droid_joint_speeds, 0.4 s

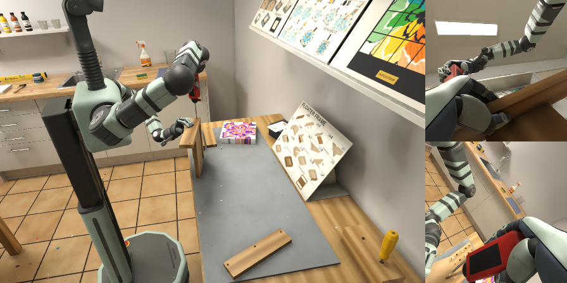R joints 123 26 84 95 42 -41 -83, 431 46 407, -4 14 -99, -5 99 14, 27, tips -15 17 97, 18 51 103, 6 62 105, -12 62 102. L joints 43 40 75 108 -61 -30 -128, 385 -17 232, 44 -90 0, -1 0 -100, 12, tips 11 -26 104, 14 -50 104, 2 -51 105, -12 -51 102. Torso joints 833. Base. Camera 154 -1069 816, 26 81 -53, 94 -35 -7

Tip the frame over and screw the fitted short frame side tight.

[-0.01, 0.00, 0.00, 0.01, -0.01, 0.01, 0.00, 0.86, 0.000, 0.000, 0.000, 0.000, 0.000, 0.000, 0.000, 0.000, 0.000, 0.000, 0.000, 0.000, 0.00, 0.00, 0.00, 0.00, 0.00, 0.00, 0.00, 1.00, -0.003, -0.001, 0.000, 0.000, 0.000, 0.000, 0.000, 0.000, 0.000, 0.000, 0.000, 0.000, 0.000, 0.000, 0.000, 0.000]
